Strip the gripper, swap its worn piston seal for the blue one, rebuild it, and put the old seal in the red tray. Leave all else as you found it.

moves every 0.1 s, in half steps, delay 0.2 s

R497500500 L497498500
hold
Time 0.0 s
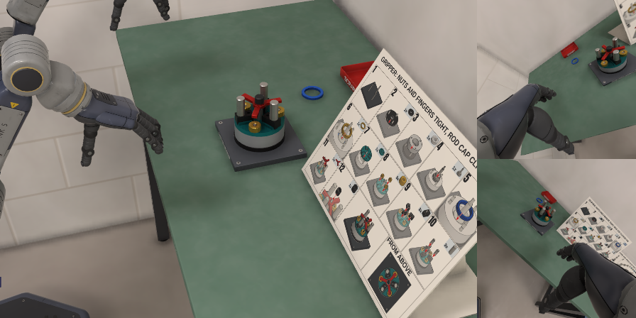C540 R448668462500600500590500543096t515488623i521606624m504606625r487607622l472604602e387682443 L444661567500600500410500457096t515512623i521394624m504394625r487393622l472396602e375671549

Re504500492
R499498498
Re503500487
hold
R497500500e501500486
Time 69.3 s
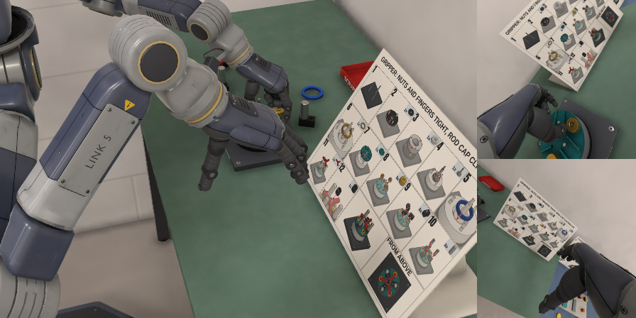C540 R503634406500600500596500528096t515488623i521606624m504606625r487607622l472604602e436635358 L513694520506600498403506523026t514480624i515423625m506457575r490460566l479462559e425650578

L500504466t506502501
L514502473t507498501
L523500481t507494500
L536494491t504490500
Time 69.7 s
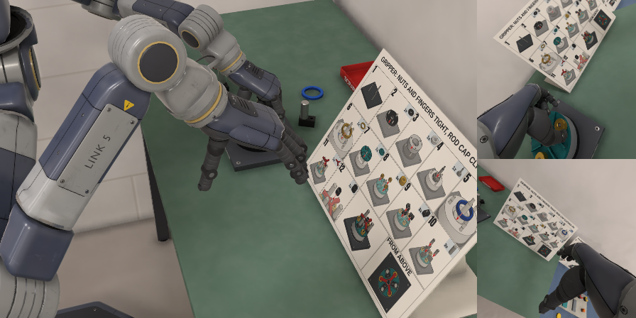C540 R503634406500600500596500528096t515488623i521606624m504606625r487607622l472604602e436635358 L511695514505600499403505524035t513490624i515423625m506457575r490460566l479462559e425652576

L545492502t501489499
L535494533t498491499
L510498554t497497500e487488521
L476498543t497501500e468498527
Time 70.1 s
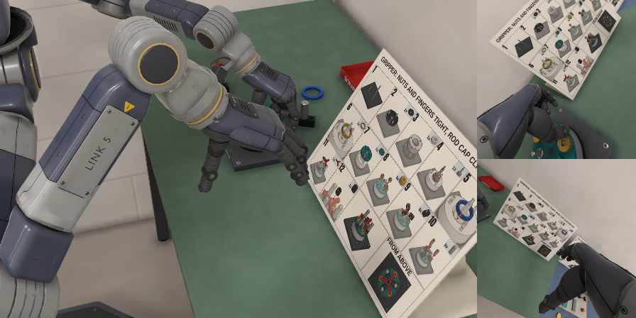C540 R503635406500600500596500528096t515488623i521606624m504606625r487607622l472604602e436635358 L518694513505600499403505524027t519482624i515423625m506457575r490460566l479462559e432650573

L450498515t497503500e460512520
L451502488e474516506
L466504474
L481504477t504503501
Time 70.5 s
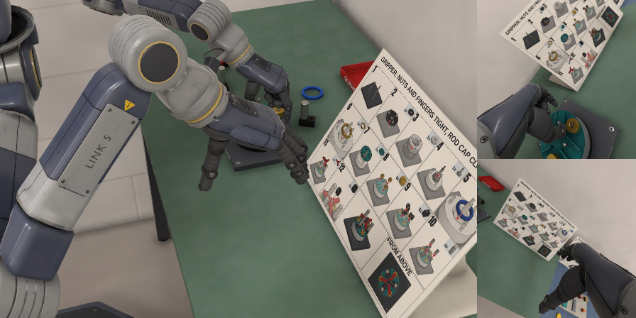C540 R503634406500600500596500528096t515488623i521606624m504606625r487607622l472604602e436635358 L513694520506600498403506523025t514480624i515423625m506457575r490460566l479462559e425650578

hold
Lt507499501
hold
L500500497t503496500
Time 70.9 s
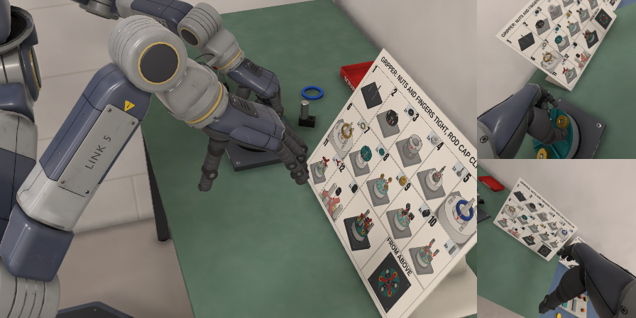C540 R503635406500600500596500528096t515488623i521606624m504606625r487607622l472604602e436635358 L510695517505600499403506524031t514486624i515423625m506457575r490460566l479462559e424652578

L503500487500504500500t502495500
L505498478500510500500t502494500
L512498477499512498500
L522498482499510498500t501492499
